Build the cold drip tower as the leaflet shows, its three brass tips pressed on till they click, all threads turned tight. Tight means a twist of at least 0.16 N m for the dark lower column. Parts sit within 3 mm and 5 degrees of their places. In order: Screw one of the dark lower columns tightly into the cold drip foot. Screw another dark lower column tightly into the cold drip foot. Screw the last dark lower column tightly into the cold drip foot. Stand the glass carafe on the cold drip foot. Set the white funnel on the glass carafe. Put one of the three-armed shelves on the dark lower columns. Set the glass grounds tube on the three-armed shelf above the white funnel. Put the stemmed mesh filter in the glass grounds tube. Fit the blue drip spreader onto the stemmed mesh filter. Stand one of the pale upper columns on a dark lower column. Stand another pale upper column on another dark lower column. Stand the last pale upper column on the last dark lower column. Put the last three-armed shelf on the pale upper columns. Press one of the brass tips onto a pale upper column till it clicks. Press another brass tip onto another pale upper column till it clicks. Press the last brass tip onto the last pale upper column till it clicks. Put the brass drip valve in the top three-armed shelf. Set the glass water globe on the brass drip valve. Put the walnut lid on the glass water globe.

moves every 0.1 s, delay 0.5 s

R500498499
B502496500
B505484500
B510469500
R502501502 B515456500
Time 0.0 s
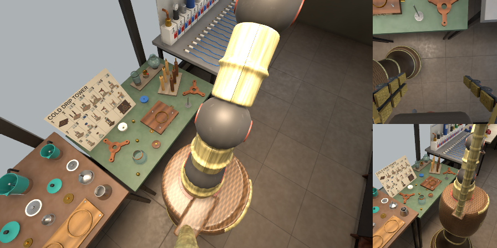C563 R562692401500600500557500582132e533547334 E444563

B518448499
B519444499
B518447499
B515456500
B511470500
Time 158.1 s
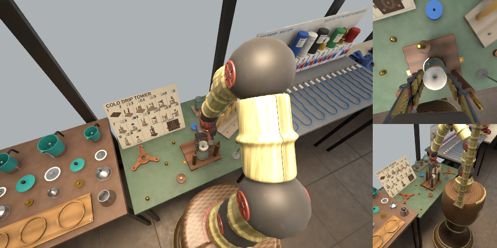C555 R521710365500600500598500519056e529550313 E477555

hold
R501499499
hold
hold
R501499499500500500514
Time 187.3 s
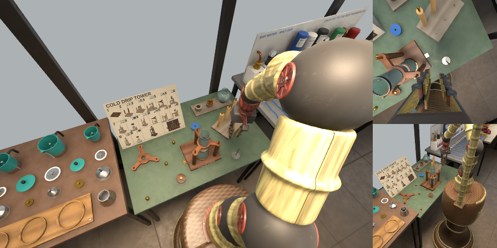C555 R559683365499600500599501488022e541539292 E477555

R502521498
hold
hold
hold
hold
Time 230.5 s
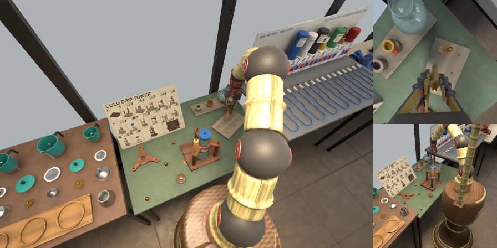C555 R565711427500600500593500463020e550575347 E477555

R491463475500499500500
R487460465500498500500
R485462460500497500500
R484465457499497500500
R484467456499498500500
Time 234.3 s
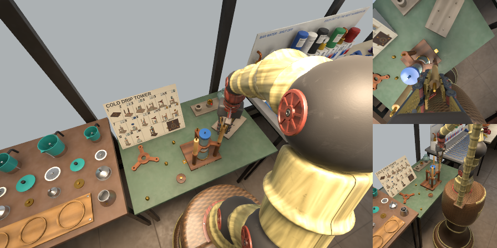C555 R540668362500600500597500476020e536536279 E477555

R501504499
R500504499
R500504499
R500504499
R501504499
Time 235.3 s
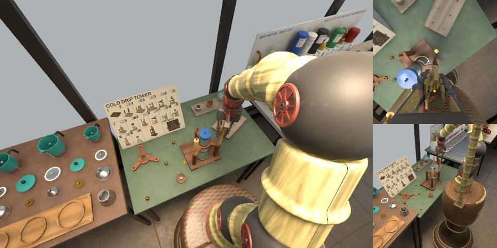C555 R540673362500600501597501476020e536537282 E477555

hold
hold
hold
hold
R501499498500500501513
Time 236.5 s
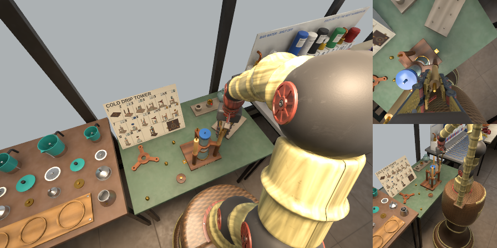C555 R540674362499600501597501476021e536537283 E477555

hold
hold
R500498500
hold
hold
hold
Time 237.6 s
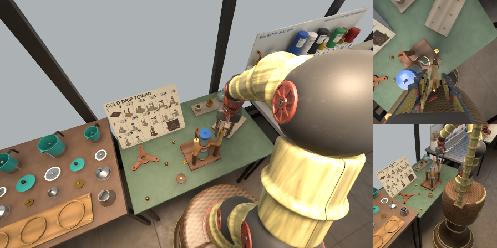C555 R540674362499600500597501476033e536537283 E477555

R517485535499505500500
R523503548499507500500
R524511552499507500500
R524514549500507499500
R523514546501507499500
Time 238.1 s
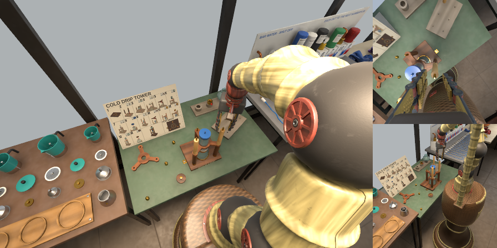C555 R541658364499600501597501475040e536535275 E477555

R523515545502507499500
R522516545501507499500
R522518546501507499500
R522519547501506500500
R521520547502506500500
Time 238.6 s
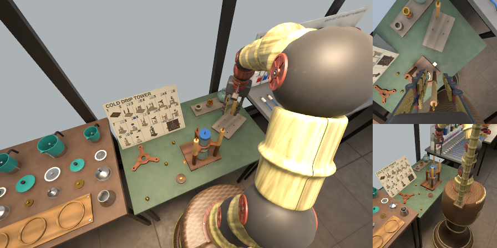C555 R552661386499600499593500464040e539538295 E477555

R521520545502507499500
R521521544501507499500
R520522544501506499500
R520524544501506499500
R519525541502506499500
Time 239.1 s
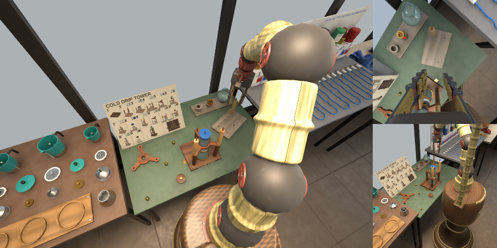C555 R563670410499600499589500454040e545548319 E477555

R515525533502505500500
R511523523502504500500
R505514511
R501504503
hold
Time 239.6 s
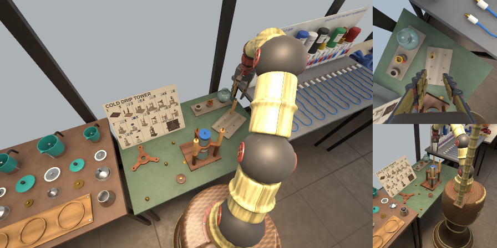C555 R574682433500600499583499444040e552564340 E477555

hold
hold
hold
hold
hold
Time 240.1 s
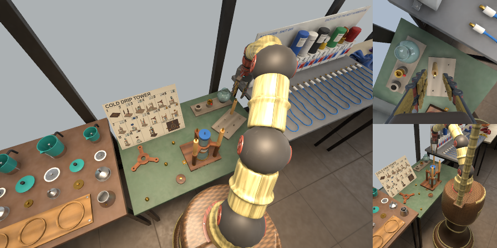C555 R578690441500600500580500440040e555575349 E477555

hold
R498510497
R498523497500500499500
R498536496
R499538498
R499534498
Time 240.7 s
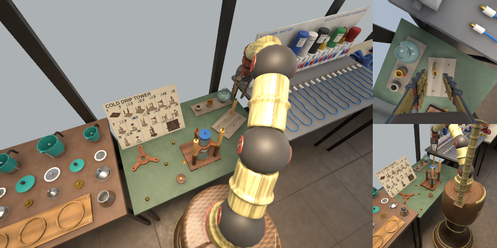C555 R578690441500600500580500440040e555575349 E477555

R500526498
R500514498
hold
R499498499
hold
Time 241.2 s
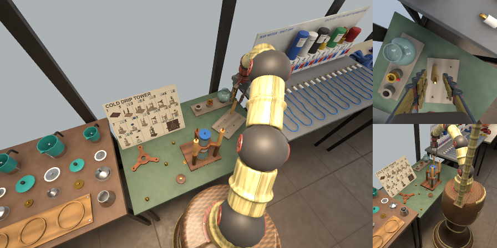C555 R577705441501600500580499440040e556580352 E477555

hold
hold
R500498499500500500473
hold
hold
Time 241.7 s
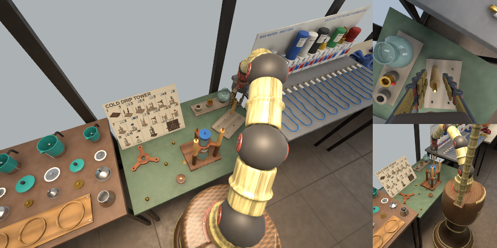C555 R577711441501600500580500440040e556584354 E477555

hold
hold
hold
hold
hold
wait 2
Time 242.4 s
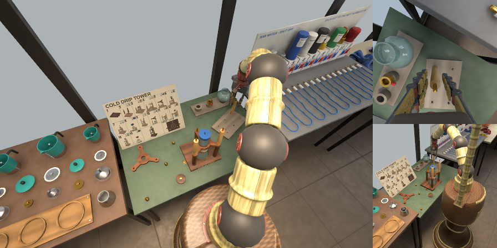C555 R578711441501600500580500440034e556584354 E477555

R499498498500500500490
hold
hold
hold
hold
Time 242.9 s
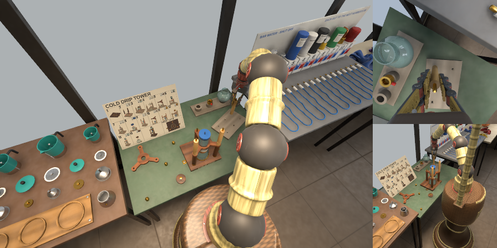C555 R578711441501600500580500440020e556584354 E477555

hold
hold
hold
R500497498
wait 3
R499489499
R497480497
R488469489500502500500
R478465478500504500500
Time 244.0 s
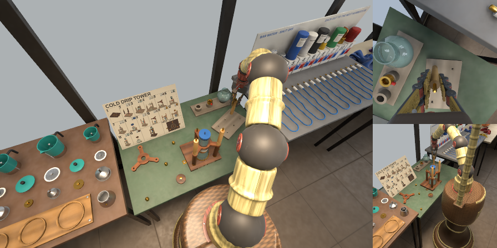C555 R578711440501600500580500440020e556584354 E477555

R469463470500505500500
R466465467500506500500
R464468465499506500500
R464470465499507501500
R463471465499507501500
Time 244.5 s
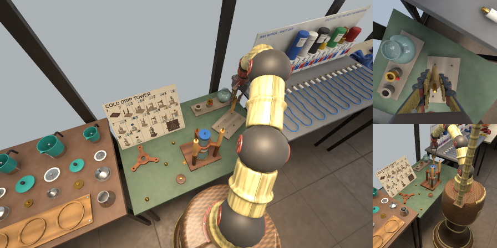C555 R574703438500600500579500439020e555580351 E477555

R462472464499507501500
R462472464499506500500
R461472464499506500500
R461473464499507500500
R461475463499507501500
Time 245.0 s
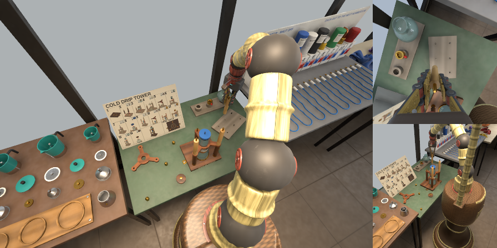C555 R558687422501600501572500431020e546561336 E477555

R462476462499507501500
R461477462499507501500
R460478462499507500500
R461482463499507500500
R467490468500506501500
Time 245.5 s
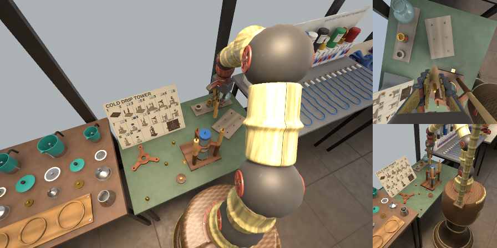C555 R538674405501600501564500423020e537548318 E477555

R474498475500505501500
R486502485
hold
R500499499499500501500
R501498500
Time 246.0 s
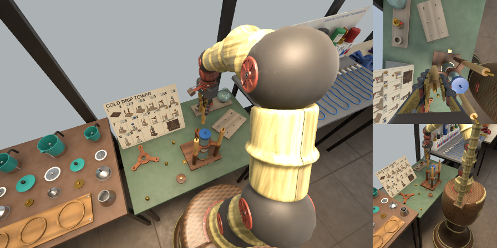C555 R519664387501600501554500416020e531540300 E477555

hold
R501499499
R500502499
R500504499
R500505499
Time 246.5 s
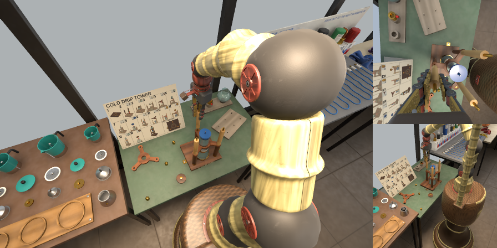C555 R513665382500600500551500414020e530539295 E477555

R501504499
R501503499
R501503499
R501504499
R500505499
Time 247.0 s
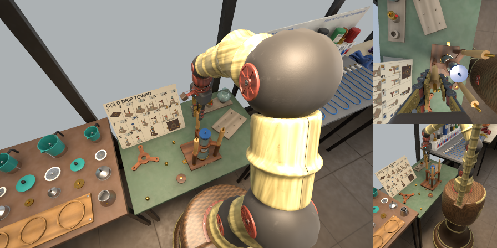C555 R513666382500600500551500414020e530539296 E477555

R500505499
R500504499
R500504499
R501504499
R501504499
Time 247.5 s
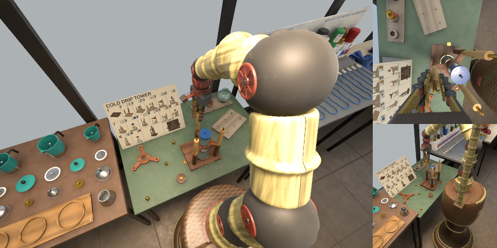C555 R513669382501600501551500414020e529540297 E477555

R500504499
R500504499
R500504499
R500504499
R500503499
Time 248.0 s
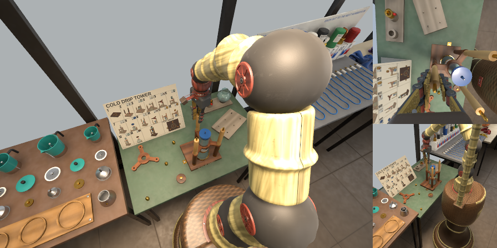C555 R513672382501600501551500414020e529540299 E477555

R500501498500500501500
R500498499
hold
hold
hold
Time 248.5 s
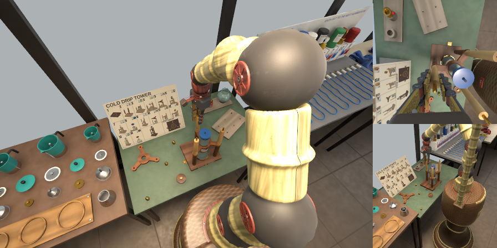C555 R513675383501600501551500414020e529541301 E477555

hold
hold
R500499499500500501513
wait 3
R501498499
hold
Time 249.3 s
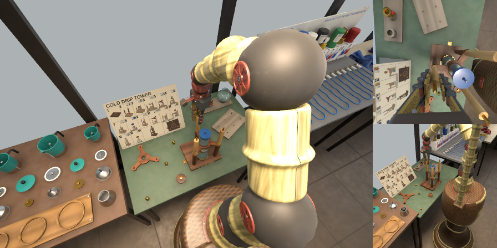C555 R513675383501600501551500414020e529541301 E477555

hold
hold
hold
hold
R502499500
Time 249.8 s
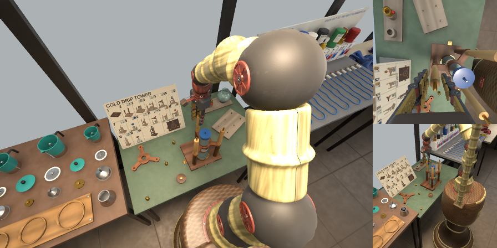C555 R513675382500600500551500414033e529541301 E477555

hold
hold
R501499499
hold
hold
R501485499
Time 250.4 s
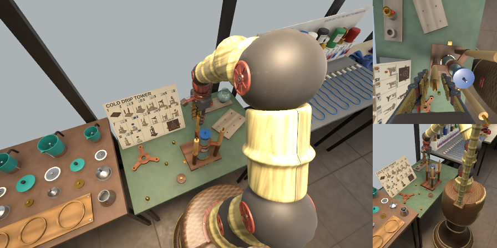C555 R513675383500600500551500414033e529541301 E477555

R501470500
R500454500
R497451497500499500500
R480469494500494500500
R462496489499488500500
R451520486499485499500
R451530487499485500500
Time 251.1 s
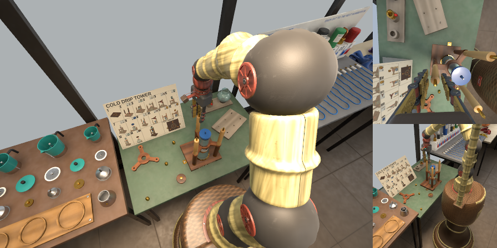C555 R514667383500600501551501414033e530540298 E477555

R454535486499485500500
R456536486500485501500
R457537486500486501500
R458538486500486501500
R458539487500486501500
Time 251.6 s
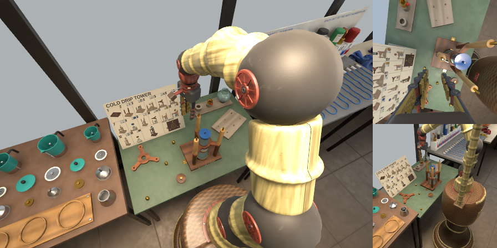C555 R498662379501600501564500423033e527538293 E477555

R458539487500486502500
R459539487500487502500
R460539488500487501500
R460540488500487501500
R460541488500487501500
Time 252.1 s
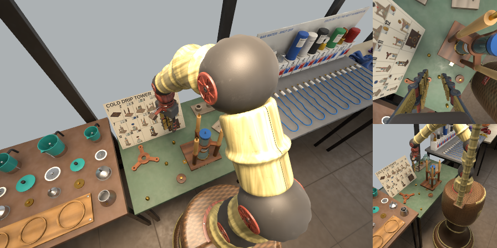C555 R476681373501600500581499442033e516544302 E477555

R460541488501487502500
R461542487501487502500
R462542488500487501500
R464542489500488501500
R469538491500490501500
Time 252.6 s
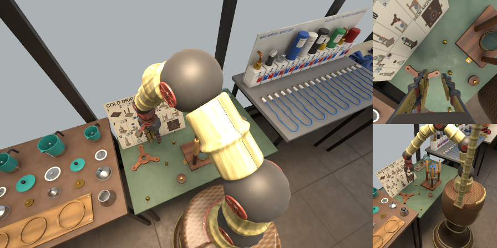C555 R455701368501600500592499462033e501554311 E477555

R477531492500492501500
R488518495
R497506498500498502500
hold
hold
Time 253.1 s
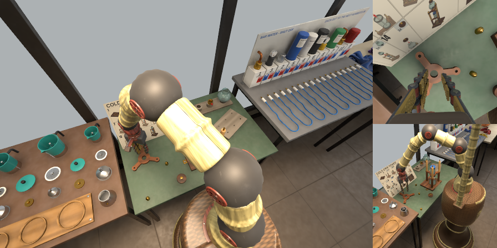C555 R435722362501600500598499482033e483569317 E477555

hold
R500508498
R499515497
R500519497
R500515500501500500500
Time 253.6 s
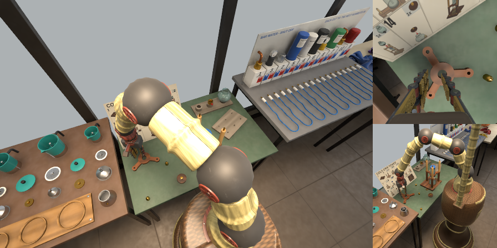C555 R430729361500600500599500488033e477575319 E477555

R501509500
hold
hold
R502498499
hold
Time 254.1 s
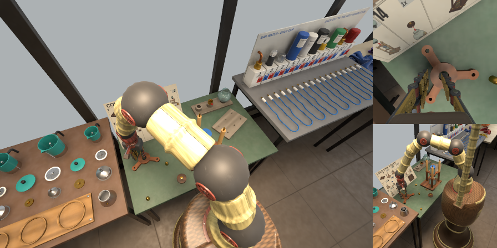C555 R430735360500600500599500488033e475579320 E477555

hold
R501498500500500500482
hold
hold
R501498499
hold
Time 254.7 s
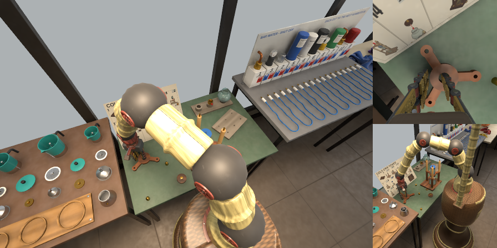C555 R430737360500600500599500488033e474581321 E477555

hold
hold
hold
hold
hold
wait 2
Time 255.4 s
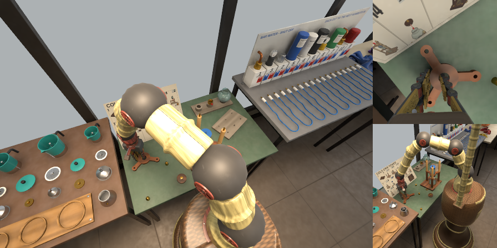C555 R430737360500600500599500488023e474581321 E477555

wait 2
R502485500
R504472500
R511458501
R521454500
R529451502
R534452502
R536455502
R537456502
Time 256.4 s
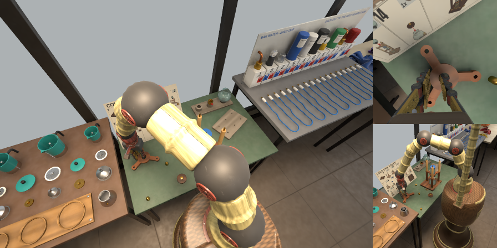C555 R430732360500600501599500488023e477577319 E477555

R539457502
R540457502
R541458503
R541459503
R542460503
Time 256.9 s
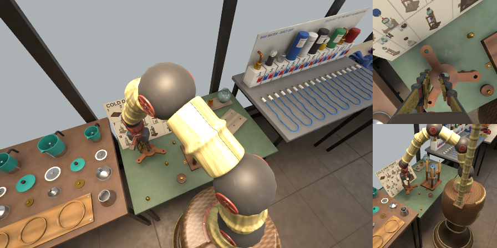C555 R444709361499600501599501488023e491560312 E477555

R542460503
R543461503
R544462502
R545462503
R546463503
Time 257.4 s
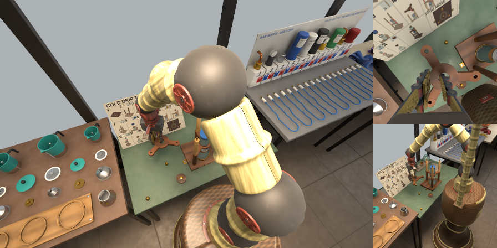C555 R463689362499600501599501488023e509547302 E477555

R546464503
R547467503
R549469504
R549475504
R542489503
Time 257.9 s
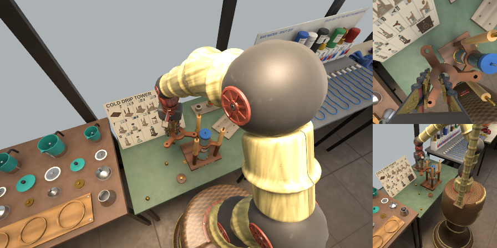C555 R484670364499600501599501488023e524538289 E477555

R532503502
R518507501
hold
hold
hold
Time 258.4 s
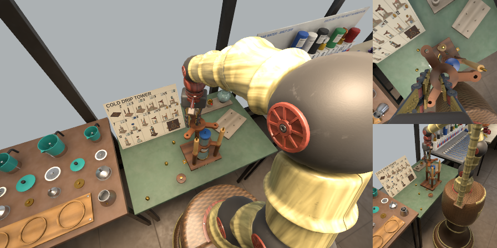C555 R507654365499600501599501488023e533534277 E477555

hold
R501500499
R501502499
R501504499
R501504499
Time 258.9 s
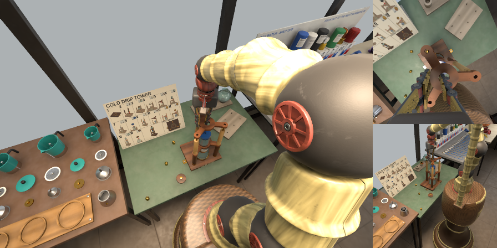C555 R515656366501600500599499488023e533534277 E477555

R502504499
R501504499
R501504499
R501504499
R501504499
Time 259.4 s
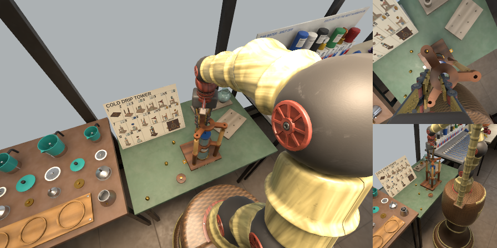C555 R515657366501600500599499488023e533535277 E477555

R501504499
R501504499
R501504499
R501503499
R501503499
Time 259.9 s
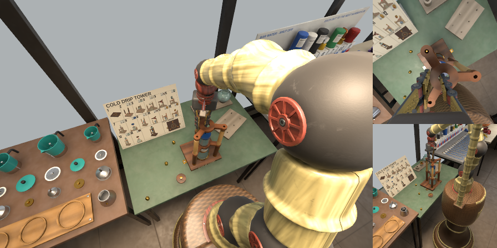C555 R515660366501600500599499488023e533535279 E477555

R501503499
R501504499
R501503500
R501498499
hold
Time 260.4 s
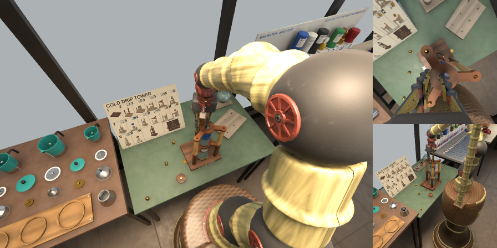C555 R515663366501600500599499488023e533535280 E477555

hold
hold
hold
hold
R501499499500500500510
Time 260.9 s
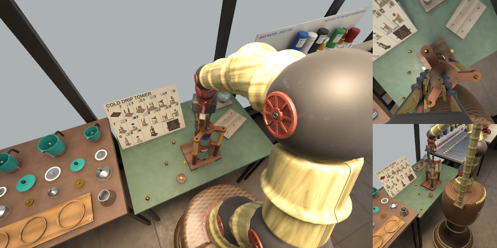C555 R515664366501600500599499488023e532536281 E477555

R501499500
hold
hold
hold
hold
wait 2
